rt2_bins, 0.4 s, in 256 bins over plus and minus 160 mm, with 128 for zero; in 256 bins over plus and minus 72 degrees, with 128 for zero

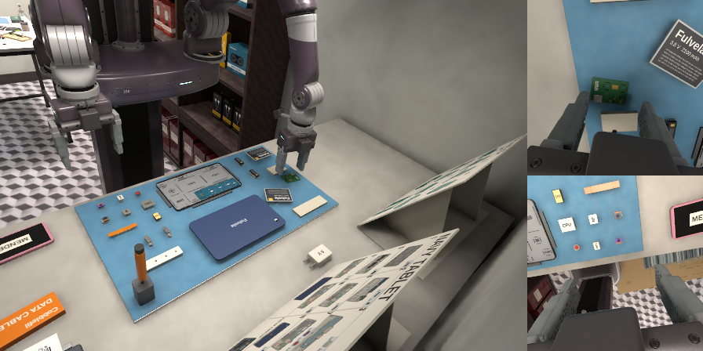R 299 -225 155, 1 0 -100, -1 -100 0, 94. L 463 243 50, 0 0 -100, -24 -97 0, 62. Base. Camera 932 -361 578, -55 58 -60, 64 75 14

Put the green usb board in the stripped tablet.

0 128 128 128 128 128 128 0 130 133 128 128 129 132 87 128 128 128
